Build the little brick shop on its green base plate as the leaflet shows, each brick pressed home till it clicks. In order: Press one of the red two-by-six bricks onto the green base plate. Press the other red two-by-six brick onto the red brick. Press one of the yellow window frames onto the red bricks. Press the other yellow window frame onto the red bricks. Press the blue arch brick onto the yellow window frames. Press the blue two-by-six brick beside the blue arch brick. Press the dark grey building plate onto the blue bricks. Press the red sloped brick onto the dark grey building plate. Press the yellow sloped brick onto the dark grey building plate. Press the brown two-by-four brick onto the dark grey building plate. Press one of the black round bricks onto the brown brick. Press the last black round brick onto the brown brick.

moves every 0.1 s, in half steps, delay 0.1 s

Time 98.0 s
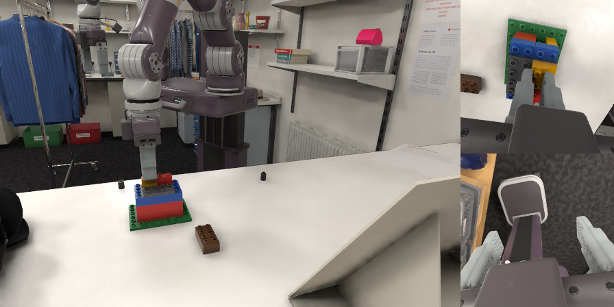C520 R388524512500600500423500564094e423432561 L459565397501600499467501594014e475459445

L536470476
L555488462502500501540
L564506455502498501540
L564518455500498500540
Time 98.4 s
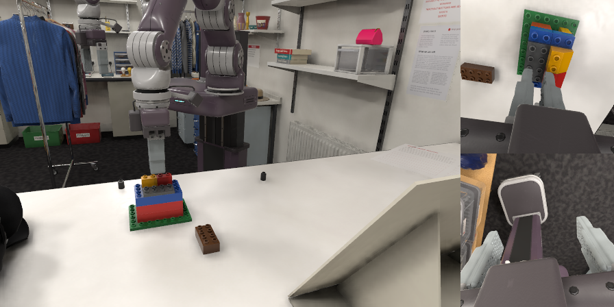C520 R388524512500600500423500564094e423432561 L466560392500600499467501594022e480458444

L561528456
L558532459
L558534459498498499500
L558534459
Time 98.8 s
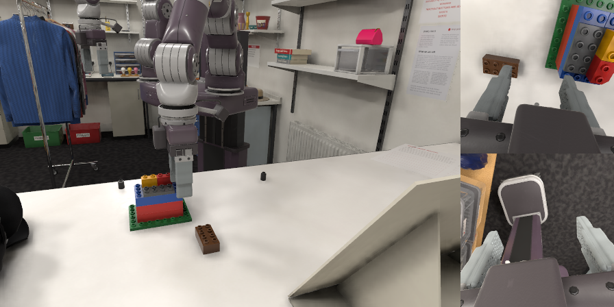C520 R389524511500600500423500564094e423432561 L479565382500600500466500594062e487465437

L555530462500498500500
L546526467
L533518479498498499500
L520510489
